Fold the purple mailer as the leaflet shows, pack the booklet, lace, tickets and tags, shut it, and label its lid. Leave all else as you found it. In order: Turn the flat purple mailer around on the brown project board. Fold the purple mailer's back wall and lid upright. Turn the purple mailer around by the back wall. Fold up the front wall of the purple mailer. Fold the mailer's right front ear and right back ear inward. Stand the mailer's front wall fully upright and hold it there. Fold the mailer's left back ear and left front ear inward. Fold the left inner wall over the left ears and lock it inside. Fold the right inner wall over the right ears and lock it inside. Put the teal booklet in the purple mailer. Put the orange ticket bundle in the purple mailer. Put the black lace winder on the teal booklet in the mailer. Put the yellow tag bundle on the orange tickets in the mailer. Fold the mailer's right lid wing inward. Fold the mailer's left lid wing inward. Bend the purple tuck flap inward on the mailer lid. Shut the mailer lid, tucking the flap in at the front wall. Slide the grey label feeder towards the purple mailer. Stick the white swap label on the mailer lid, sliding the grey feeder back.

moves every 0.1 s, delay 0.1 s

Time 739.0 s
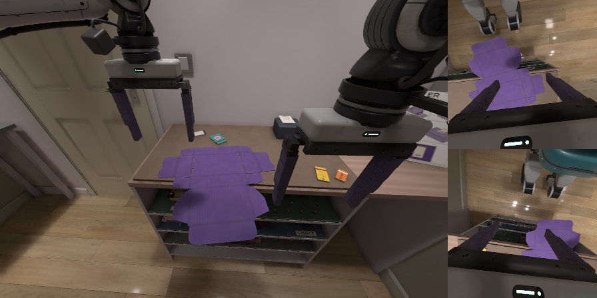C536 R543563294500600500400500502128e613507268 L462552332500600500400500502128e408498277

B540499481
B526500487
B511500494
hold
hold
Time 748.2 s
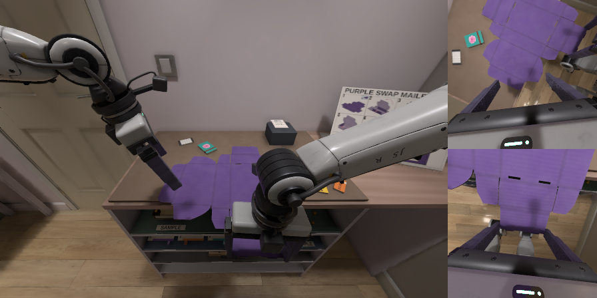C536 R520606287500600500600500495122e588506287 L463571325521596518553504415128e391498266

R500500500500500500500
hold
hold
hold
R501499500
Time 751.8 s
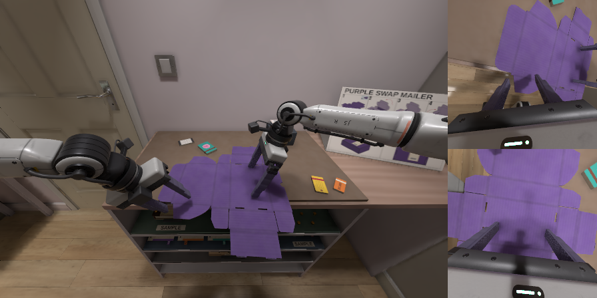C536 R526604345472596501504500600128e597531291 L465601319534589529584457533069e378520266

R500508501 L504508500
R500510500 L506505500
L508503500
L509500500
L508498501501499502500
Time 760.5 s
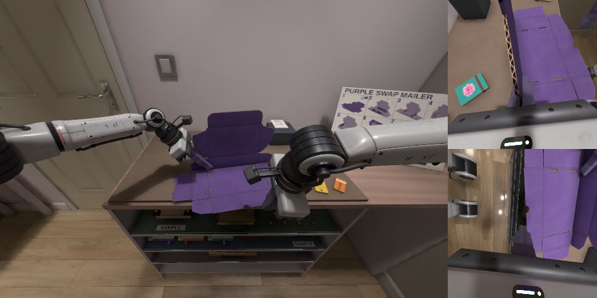C536 R530599314496596527503473596000e607519282 L487602361560579507514499401003e404537293

R485501494500501497500 L502500513502513501500
R490500496500500498500 L501501509502508501500
R495500498 L500501505501504501500
hold
R500501500500500500500
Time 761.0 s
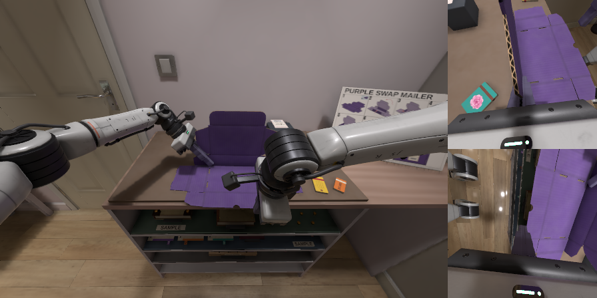C536 R524599312501596528503472596000e597516287 L488602366561579497497499400003e417541299

R500500500
R500500500
R500502500
R501504501 L499500501501500499500
R501507502501499500500 L499501501501500498500
R501509503502499500500e499501501 L499501500500500496500
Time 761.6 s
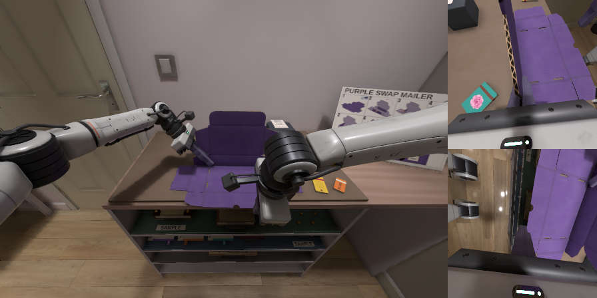C536 R524600312501596528503472596000e597517288 L487603366561579498497500400003e417542299

R501509505503499500500 L500501500500500494500
R501507508504499500500 L500501500500500494500
R501504510504499500500 L500503500501500495500
R501499513505500500500
R500493514507500500500
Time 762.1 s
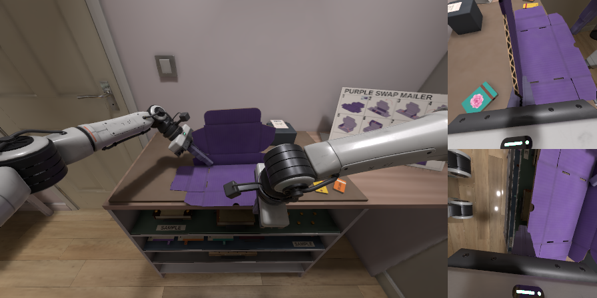C536 R525604316500594533501467594000e596518288 L487602366567574498497500400003e414544298

R499488516508500500500 L501506499499501499500
R499485518508500500500 L502507497499502501500
R498484522506500500500 L504508495499503503500
R498486527501500501500 L505508492499504503500
R497490532497500502500 L507508490498505503500
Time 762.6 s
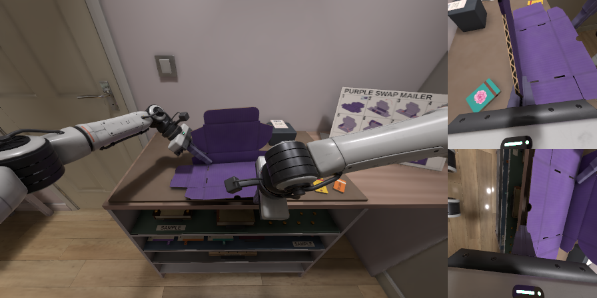C536 R526599322502591542501458591000e596516288 L485603369565576502501502400003e414543298

R495495534494500502500 L509508488497506503500
R493500534492499503500 L512508486496506503500
R492506532493499503500 L513509485495506503500
R498511522494500501500 L507509490496505504500
R500510516497500501500 L506509491
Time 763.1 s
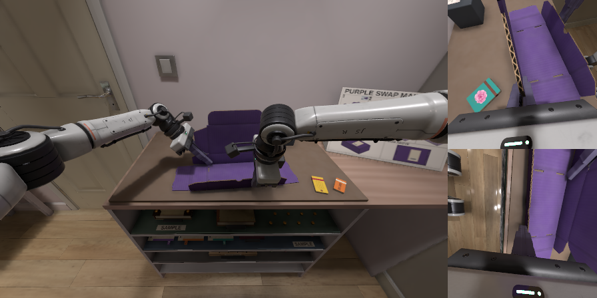C536 R526598335501596528501472596000e594519290 L486603369561579503501503400004e415542299

R500509511498500501500
R501508506
hold
hold
hold
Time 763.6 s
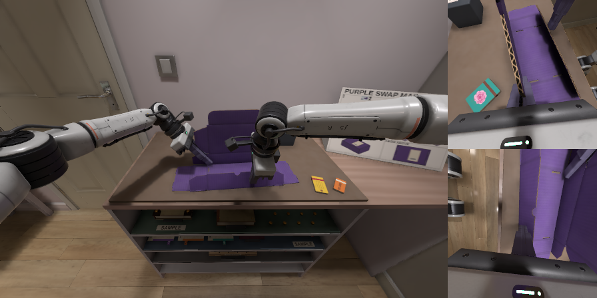C536 R525600340500597525502475597000e592521292 L486603368561580501500502400004e416542299

R501503499
R501501497
R501497492e501493497
R500492486
R500487482
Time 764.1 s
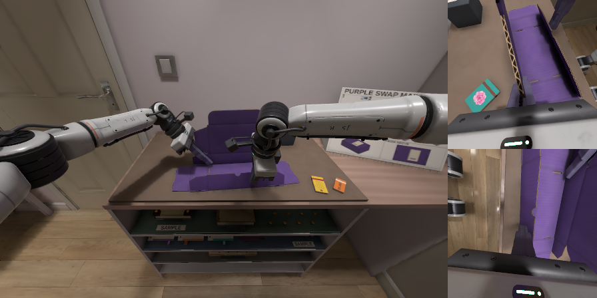C536 R525599338500597524502476597000e593520291 L486603368560580501499501400004e416542299

R501484479
R504483480501500501500
R508482483501499502535
R514483491502498505500
R519486500503497510540
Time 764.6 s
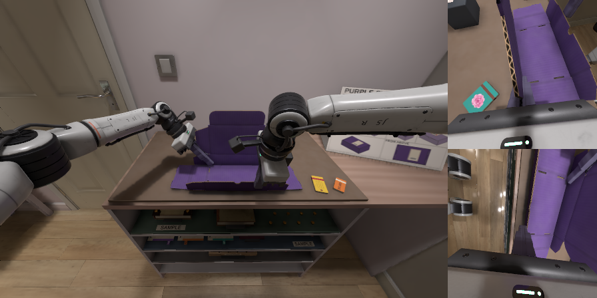C536 R527591328498597526501474597000e599515286 L487603367560580499498501400003e417542299

R523491507504495514540
R525493512504494517540
R526494515504494518540
R526495516504494518540
R523498515504495516540
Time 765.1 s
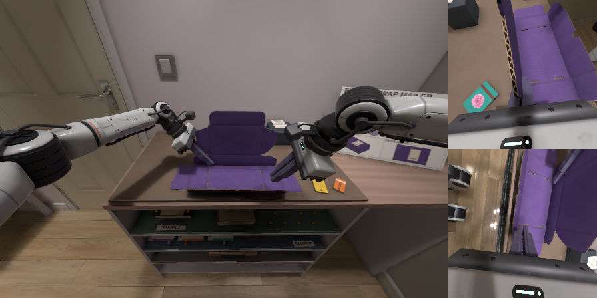C536 R539585332470590531500468595014e622525269 L487603367560580499497501400003e417542299

R518502512504496513540
R512506509503497508540
R506507506501499504540
R502505503500499501534
R501502501500500500500
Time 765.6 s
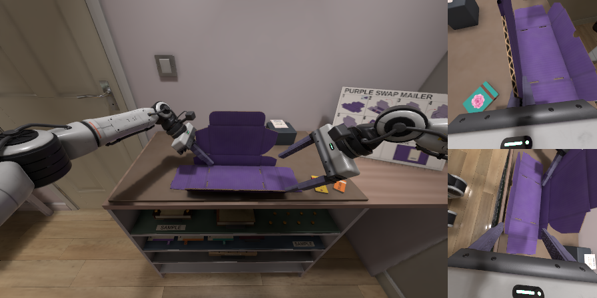C536 R548586337450580533502463593114e630534258 L487603367560580499497501400003e417542299

hold
hold
R500504502
R500508505
R500513508
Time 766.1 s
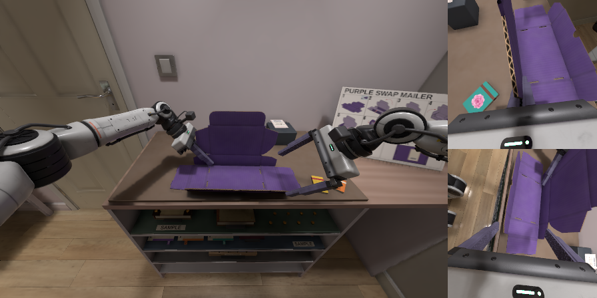C536 R548587338450580533502463593128e630534258 L487603367560580499497501400003e418542299

R500517511e496501508
R500518514e494501511
R500515517
R501511519
R501505521
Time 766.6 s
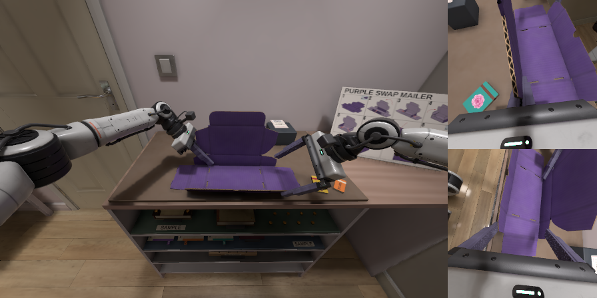C536 R548595344450580533501463593128e628535263 L487603367560580499497501400003e418542299

R501502520499500500500
R501503517496500500500
R501505512492500500500
R501506506489500500500
R500506501489501500500
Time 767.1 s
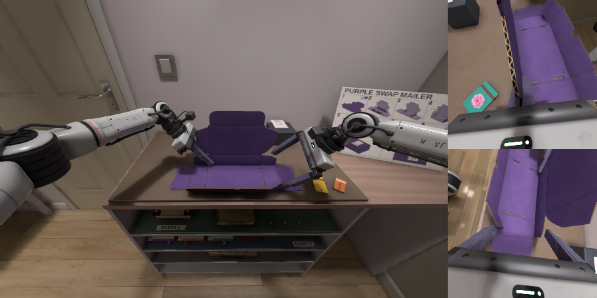C536 R549597353450582527501470595128e622536271 L487603367560580499498500400003e417541299

R499505497491501500480
R497503494495500500500
R496502492498500500460
R496501492499500500460
R495501493499500500460
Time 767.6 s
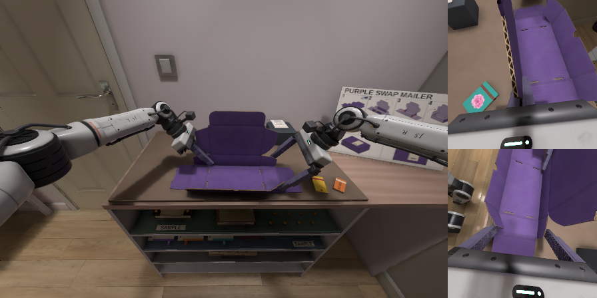C536 R548599351450585516501483598120e619536275 L487603367560580498497500400003e418542299

R492502496500500500490
R489501498501500500483
R486500499
R483500500501500500500
R481501501502500500500e494495506
